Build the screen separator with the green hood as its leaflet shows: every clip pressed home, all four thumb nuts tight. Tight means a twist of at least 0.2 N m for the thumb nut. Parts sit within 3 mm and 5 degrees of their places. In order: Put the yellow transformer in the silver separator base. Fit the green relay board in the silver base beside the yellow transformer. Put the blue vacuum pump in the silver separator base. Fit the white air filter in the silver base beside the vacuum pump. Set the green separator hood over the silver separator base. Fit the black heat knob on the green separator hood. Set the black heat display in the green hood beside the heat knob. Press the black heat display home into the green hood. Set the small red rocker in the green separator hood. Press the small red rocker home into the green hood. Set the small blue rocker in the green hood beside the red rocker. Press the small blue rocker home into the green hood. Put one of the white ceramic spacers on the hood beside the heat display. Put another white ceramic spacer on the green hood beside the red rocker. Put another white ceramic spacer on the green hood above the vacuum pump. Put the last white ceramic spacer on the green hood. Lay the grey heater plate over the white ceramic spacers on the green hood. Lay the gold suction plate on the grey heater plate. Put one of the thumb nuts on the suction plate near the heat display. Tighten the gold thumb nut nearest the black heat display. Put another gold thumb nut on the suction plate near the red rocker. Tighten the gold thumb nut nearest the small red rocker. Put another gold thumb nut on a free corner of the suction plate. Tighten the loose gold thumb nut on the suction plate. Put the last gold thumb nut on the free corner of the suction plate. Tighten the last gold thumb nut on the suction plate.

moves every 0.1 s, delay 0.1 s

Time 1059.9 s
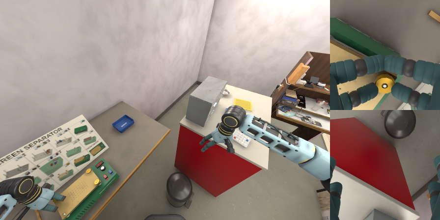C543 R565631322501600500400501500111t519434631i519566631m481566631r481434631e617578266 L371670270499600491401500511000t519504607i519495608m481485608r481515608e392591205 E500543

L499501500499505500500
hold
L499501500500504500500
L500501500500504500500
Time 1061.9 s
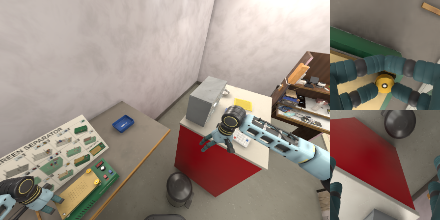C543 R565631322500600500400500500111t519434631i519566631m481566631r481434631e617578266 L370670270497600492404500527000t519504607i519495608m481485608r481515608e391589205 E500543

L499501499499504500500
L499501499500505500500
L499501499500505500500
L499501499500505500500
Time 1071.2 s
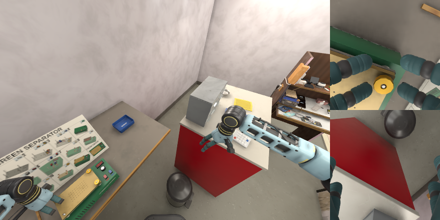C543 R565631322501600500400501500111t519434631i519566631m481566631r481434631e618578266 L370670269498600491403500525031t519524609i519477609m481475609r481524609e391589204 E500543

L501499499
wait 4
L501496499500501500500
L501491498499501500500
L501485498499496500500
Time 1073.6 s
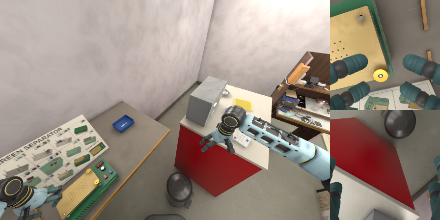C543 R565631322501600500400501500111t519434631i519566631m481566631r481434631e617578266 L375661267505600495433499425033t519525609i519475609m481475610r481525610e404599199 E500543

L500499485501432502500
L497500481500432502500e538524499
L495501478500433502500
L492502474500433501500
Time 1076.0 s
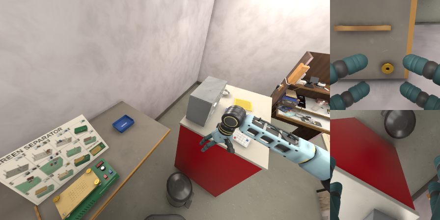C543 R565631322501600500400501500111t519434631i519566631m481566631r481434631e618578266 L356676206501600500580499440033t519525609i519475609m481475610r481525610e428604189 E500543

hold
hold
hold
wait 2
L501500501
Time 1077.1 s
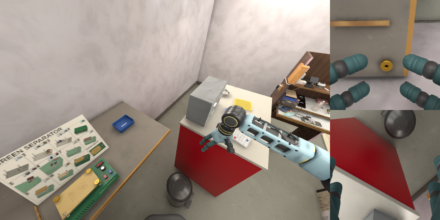C543 R565631322501600500400501500111t519434631i519566631m481566631r481434631e617578266 L356676206501600500580499440033t519525609i519475609m481475610r481525610e428604189 E500543

L500500499
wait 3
L499508497
L498515494
L497522493500500501500
L497524492
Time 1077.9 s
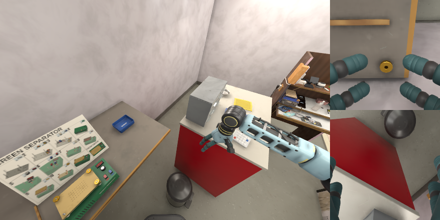C543 R565631322501600500400501500111t519434631i519566631m481566631r481434631e617578266 L355680205501600500580499440033t519525609i519475609m481475610r481525610e427605190 E500543

L496525492
L496525493
L496525493
L496524493
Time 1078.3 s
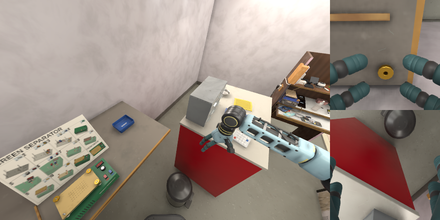C543 R565631322500600500400500500111t519434631i519566631m481566631r481434631e617578266 L354688202500600500580500439033t519525609i519475609m481475610r481525610e425606193 E500543

L498521494
L499517496
L500511498
hold
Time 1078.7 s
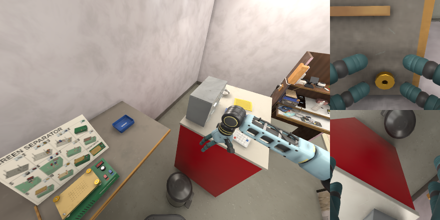C543 R565631322501600500400501500111t519434631i519566631m481566631r481434631e618578266 L353694201500600500580500440033t519525609i519475609m481475610r481525610e423607195 E500543

hold
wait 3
L501502500
L501503500
L501504500
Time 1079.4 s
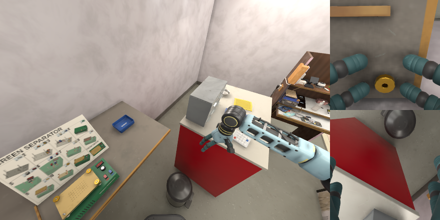C543 R565631322501600500400501500111t519434631i519566631m481566631r481434631e618578266 L353695201500600500580500440033t519525609i519475609m481475610r481525610e423608195 E500543

L500503500
L500503499
L500504499
L500504499
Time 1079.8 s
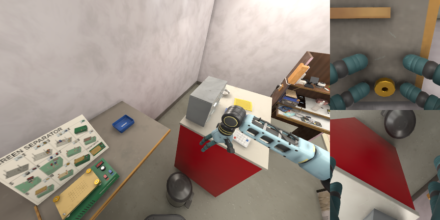C543 R565631322501600500400501500111t519434631i519566631m481566631r481434631e617578266 L353697201500600500580500440033t519525609i519475609m481475610r481525610e422608196 E500543

L500500499
hold
hold
hold
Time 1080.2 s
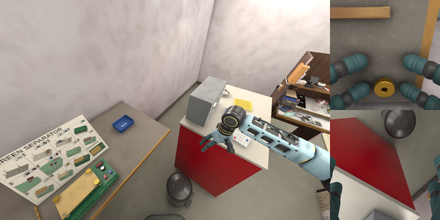C543 R565631322501600500400501500111t519434631i519566631m481566631r481434631e617578266 L353697201500600500580500440033t519525609i519475609m481475609r481525609e422608196 E500543

hold
hold
Lt500491500i500509500m500509500r500491500
Lt500488500i500512500m500511500r500488500
Lt500495499i500504499m500504499r500496499
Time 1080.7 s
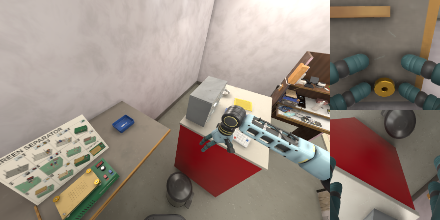C543 R565631322501600500400501500111t519434631i519566631m481566631r481434631e617578266 L353697201500600500580500440021t519518609i519481609m481481610r481519610e422608196 E500543

Lt500499499i500503498m500503498r500497498
Lt500501499i500502498m500504497r500497497
Lt500498499i500504498m500506497r500495497
hold
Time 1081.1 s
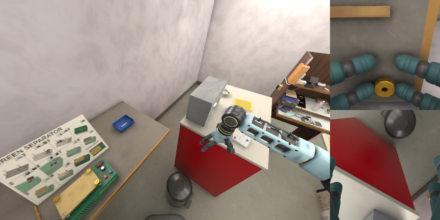C543 R565631322501600500400501500111t519434631i519566631m481566631r481434631e618578266 L353697201500600500580500440017t519517608i519484608m481481609r481518609e422608196 E500543

hold
hold
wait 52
L500496499
L500492499
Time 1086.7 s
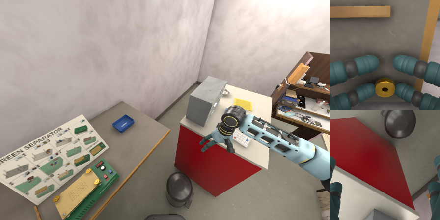C543 R565631322501600500400501500111t519434631i519566631m481566631r481434631e618578266 L353697201500600500580500440012t519515608i519486607m481482609r481518609e422608196 E500543

L500488500
L500487500
L501484501
L502480502
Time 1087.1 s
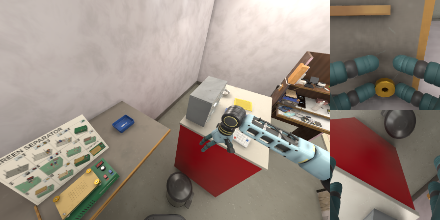C543 R565631322501600500400501500111t519434631i519566631m481566631r481434631e617578266 L353693201500600500580500440012t519515608i519486607m481482609r481518609e423607195 E500543

L505473505
L508467508
L512461513
L516458519
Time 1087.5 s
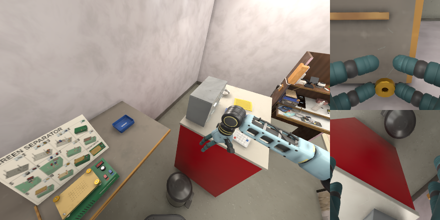C543 R565631322501600500400501500111t519434631i519566631m481566631r481434631e618578266 L355684203499600499580500440012t519515608i519486607m481482609r481518609e427605191 E500543

L521458526
L523461530
L518472524
L511485514
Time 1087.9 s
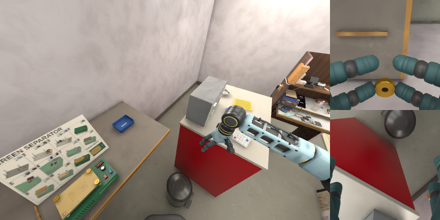C543 R565631322501600500400501500111t519434631i519566631m481566631r481434631e617578266 L361671211499600499580501440012t519515608i519486607m481482609r481518609e432604187 E500543

hold
hold
hold
hold
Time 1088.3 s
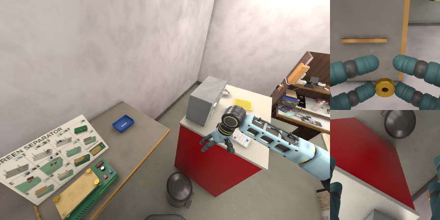C543 R565631322501600500400501500111t519434631i519566631m481566631r481434631e617578266 L363669214500600500580500440012t519515608i519486607m481482609r481518609e434603187 E500543

hold
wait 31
Le494489491
Le487476481
Le481465475
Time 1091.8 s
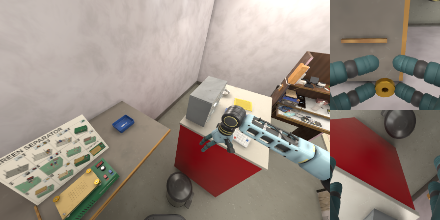C543 R565631322501600500400501500111t519434631i519566631m481566631r481434631e617578266 L363669214500600500580500440012t519515608i519486607m481482609r481518609e432601184 E500543

Le476459475
L502499502500496500500e479464481
L506497510501489500500
L509496518501482499500
